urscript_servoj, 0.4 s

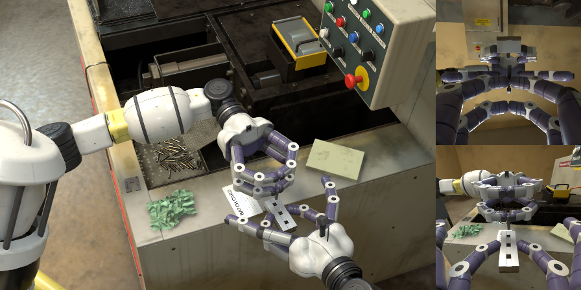R joints 91 67 -103 122 136 -5 37, 711 -166 967, 49 84 -24, 86 -50 0, 202, tips 29 -143 223, 29 133 227, -29 31 233, -29 -30 233. L joints 73 11 -66 57 -29 80 6, 721 -146 1025, -50 -87 -5, 87 -50 2, 0, tips 29 14 210, 29 -11 211, -29 -11 210, -29 11 210. Torso joints 522. Camera -37 -477 2101, 55 37 -75, 56 -83 0
servoj([1.5942, 1.1654, -1.7995, 2.1276, 2.3784, -0.0907, 0.6462]) # right
rq_move(0) # right
set_thumb([0.029, -0.143, 0.223]) # right
set_index([0.029, 0.133, 0.227]) # right
set_middle([-0.029, 0.031, 0.233]) # right
set_ring([-0.029, -0.030, 0.233]) # right
servoj([1.2728, 0.1978, -1.1571, 0.9876, -0.5120, 1.3990, 0.1075]) # left
rq_move(255) # left
set_thumb([0.029, 0.014, 0.210]) # left
set_index([0.029, -0.011, 0.211]) # left
set_middle([-0.029, -0.011, 0.210]) # left
set_ring([-0.029, 0.011, 0.210]) # left
set_torso([0.522])

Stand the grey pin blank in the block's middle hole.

set_middle([-0.029, 0.019, 0.230]) # right
set_ring([-0.029, -0.019, 0.229]) # right
servoj([1.2525, 0.1778, -1.1581, 1.0209, -0.5159, 1.3522, 0.1112]) # left
set_thumb([0.029, 0.011, 0.209]) # left
set_index([0.029, -0.006, 0.208]) # left
set_middle([-0.029, -0.007, 0.208]) # left
set_ring([-0.029, 0.007, 0.208]) # left
